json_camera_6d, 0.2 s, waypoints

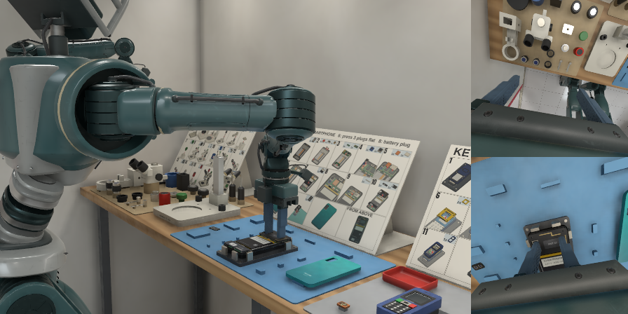R 96 179 1155, 0 99 17, 59 14 -80, 36. L -358 -144 1549, -1 99 17, 60 14 -79, 110. Base. Camera 415, 1 -99 -17
{"right": {"position": [0.096, 0.179, 1.155], "rotation": [0.808, -0.095, 0.581, 0.589, 0.138, -0.796], "gripper": 0.036}, "left": {"position": [-0.358, -0.144, 1.549], "rotation": [0.800, -0.096, 0.593, 0.600, 0.138, -0.788], "gripper": 0.110}, "base": [0.000, 0.000, 0.000]}

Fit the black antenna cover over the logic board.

{"right": {"position": [0.096, 0.181, 1.155], "rotation": [0.807, -0.093, 0.583, 0.590, 0.141, -0.795], "gripper": 0.036}, "left": {"position": [-0.358, -0.144, 1.549], "rotation": [0.800, -0.096, 0.593, 0.600, 0.138, -0.788], "gripper": 0.110}, "base": [0.000, 0.000, 0.000]}
